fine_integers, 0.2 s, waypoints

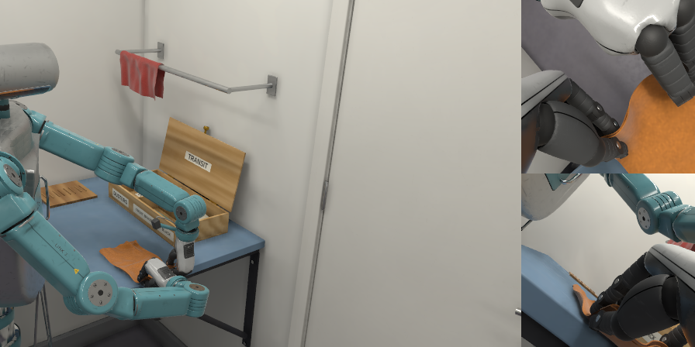R 397 -20 820, -31 70 -65, -26 59 76, 0, tips 15 38 125, 21 49 125, 4 47 125. L 480 17 819, -28 63 -72, -29 66 69, 0, tips 15 -37 125, 22 -50 126, 4 -47 125. Base. Camera 215 -1366 1675, 33 88 -36, 94 -31 9
39704,-1993,81979,5584,-26418,-12252,0,1497,3818,12503,2136,4929,12534,371,4662,12534,48014,1698,81865,5723,-27180,-10941,0,1512,-3718,12547,2155,-4989,12552,360,-4748,12515,0,0,0

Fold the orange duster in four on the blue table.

39702,-1951,82073,5579,-26440,-12190,0,1741,6099,11621,1926,3471,11889,482,4017,12182,48018,1743,81958,5747,-27235,-10882,0,1703,-6169,11589,1918,-3373,11873,466,-4157,12198,-1,4,4
